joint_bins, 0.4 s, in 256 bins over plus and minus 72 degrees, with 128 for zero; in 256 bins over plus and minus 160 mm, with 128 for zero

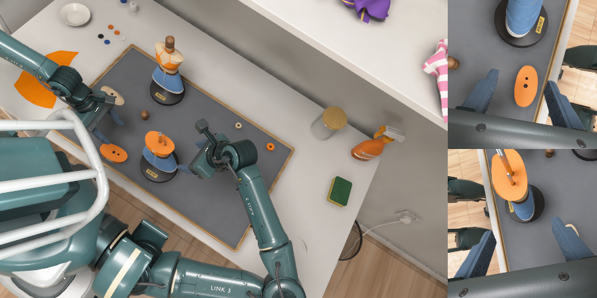R joints 127 68 -106 123 -50 74 -36, 345 -175 248, 0 51 -86, 100 -2 -1, 74. L joints 129 48 -126 137 -72 38 -9, 312 73 143, 5 -50 -86, -100 -9 0, 61. Torso joints 326. Base. Camera 56 -276 1074, 40 4 -92, 52 -84 18

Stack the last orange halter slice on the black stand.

130 140 127 117 129 143 111 171 103 128 130 134 84 126 157 142 128 128 128 128
